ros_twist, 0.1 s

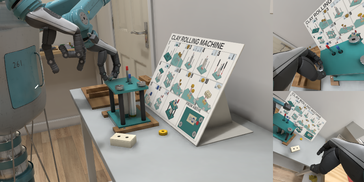R 448 -303 263, 0 0 -100, 97 26 0, 24, tips 15 19 125, 15 74 125, 6 43 74. L 445 35 153, 0 0 -100, -53 -85 0, 24, tips 16 -27 125, 24 -66 126, 7 -66 126. Base. Camera 730 -923 393, -19 94 -29, 98 17 -8

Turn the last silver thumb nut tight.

right_twist: {linear: {x: 0.000, y: 0.000, z: 0.000}, angular: {x: 0.00, y: 0.00, z: 0.00}}
right_gripper: {position: 0.025}
right_thumb: {thumb_x: 0.000, thumb_y: 0.000, thumb_z: 0.000}
right_index: {index_x: 0.000, index_y: 0.000, index_z: 0.000}
right_middle: {middle_x: 0.000, middle_y: 0.000, middle_z: 0.000}
left_twist: {linear: {x: 0.000, y: 0.000, z: 0.000}, angular: {x: 0.01, y: 0.00, z: -0.54}}
left_gripper: {position: 0.020}
left_thumb: {thumb_x: 0.000, thumb_y: 0.000, thumb_z: 0.000}
left_index: {index_x: 0.000, index_y: -0.011, index_z: 0.001}
left_middle: {middle_x: 0.000, middle_y: -0.016, middle_z: -0.002}
cmd_vel: {linear: {x: 0.000, y: 0.000}, angular: {z: 0.00}}
